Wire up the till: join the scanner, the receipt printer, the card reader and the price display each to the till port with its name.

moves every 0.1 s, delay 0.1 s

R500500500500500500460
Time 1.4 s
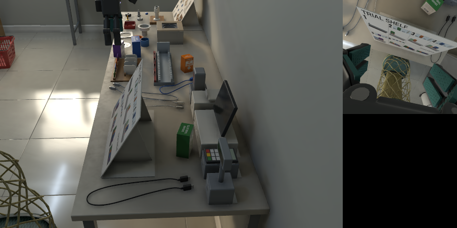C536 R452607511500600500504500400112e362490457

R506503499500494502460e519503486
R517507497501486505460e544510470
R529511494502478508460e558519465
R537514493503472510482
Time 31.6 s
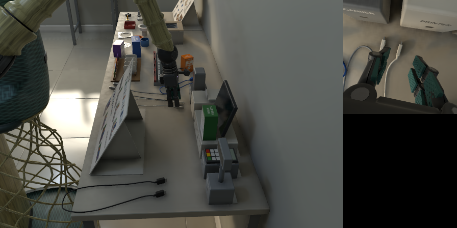C536 R506701560514599498487500401050e450535535

R496514504
R498511502
R499510500500499500500
R500509500
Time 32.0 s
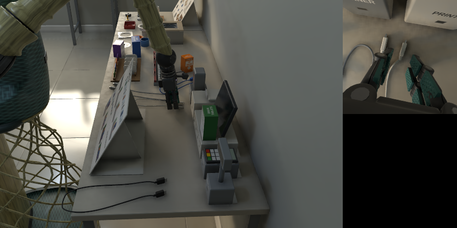C536 R504706561515599498487500401038e451539539

R500506500
hold
R499500500500500500490
R499500500500500500462
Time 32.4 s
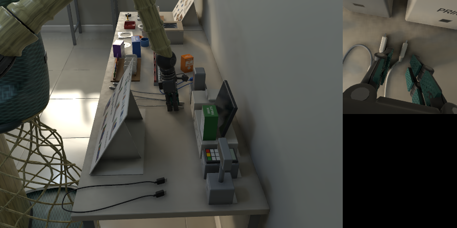C536 R504708561515599498488500401038e452541540

hold
hold
hold
R500500501
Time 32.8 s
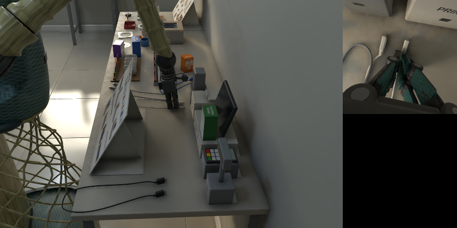C536 R504708561515599498488500401007e452541540

hold
hold
R500500499
hold
hold
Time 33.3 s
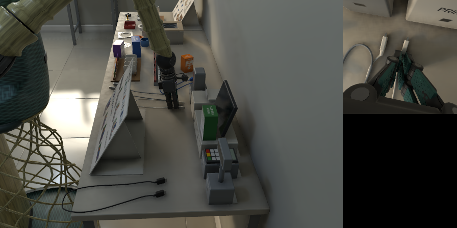C536 R504708561515599498488500401007e452541540

R500490498
R500481494500501500500
R499483479500507500500
R499491464500513500500
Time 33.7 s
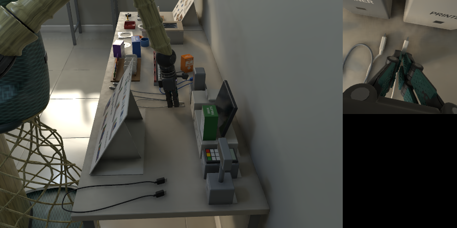C536 R504704560515599498488500401007e451537538

R499496453500515500500
R499498450500516500500
R499498448500517500500
R499497447499517500500
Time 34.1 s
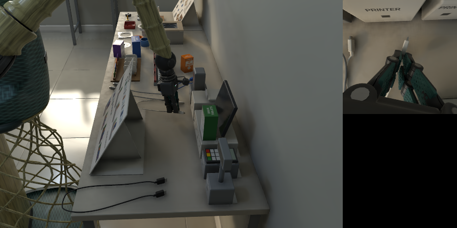C536 R503702541514599496466501406007e452533531

R499498447499517500500
R499499447500517500500
R500499447500517500500
R501500447499517500500
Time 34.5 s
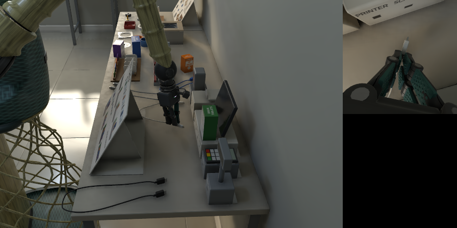C536 R503701520513599492446501416007e455530520

R501501447499517501500
R501501448499518500500
R501501448499517500500
R501502448500517500500e512501466
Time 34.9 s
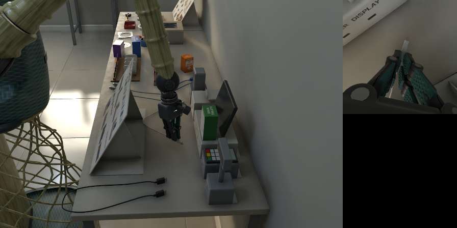C536 R503701494510599489423500436007e460529508

R502502451500516500500e511502466
R502502454499515500500e509502472
R502501459499514500500e507503477
R502500463500512500500
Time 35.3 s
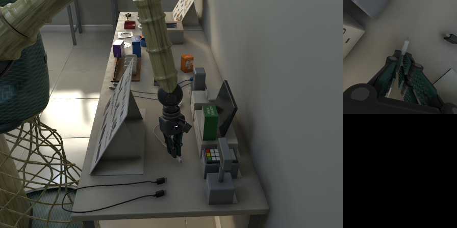C536 R503702472507599487410500457007e464530493

R502501465500511500500
R503501464499512500500
R503502465499512500500
R502501466500512500500
